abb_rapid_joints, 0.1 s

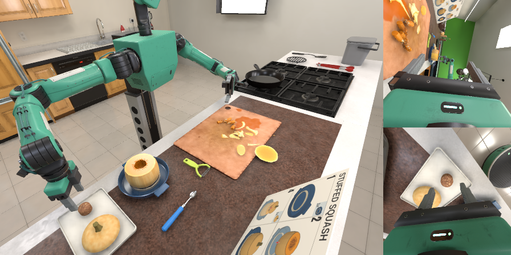R joints 100 102 -103 84 89 -86 -62, 362 -774 89, 1 0 -100, -70 71 0, 65. L joints 37 44 -50 112 124 -27 -155, 556 37 160, 24 -97 -1, 0 -1 100, 110. Torso joints 691. Base. Camera 905 -860 618, -45 67 -59, 85 52 -6
T_ROB_R: MoveAbsJ [99.6,101.6,-102.7,84.2,88.8,-86.0,-61.7], vmax, fine, tool0;
T_ROB_R: g_MoveTo 65.1;
T_ROB_L: MoveAbsJ [37.3,43.8,-49.8,111.7,123.7,-26.9,-155.2], vmax, fine, tool0;
T_ROB_L: g_MoveTo 109.8;
Set_torso [690.7];
Set_base [0.0,0.0,0.0];

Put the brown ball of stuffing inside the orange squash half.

T_ROB_R: MoveAbsJ [99.1,101.4,-103.4,84.0,89.0,-84.8,-61.5], vmax, fine, tool0;
T_ROB_L: MoveAbsJ [37.3,43.8,-49.9,111.7,123.6,-26.9,-155.2], vmax, fine, tool0;
Set_base [0.1,0.1,0.0];
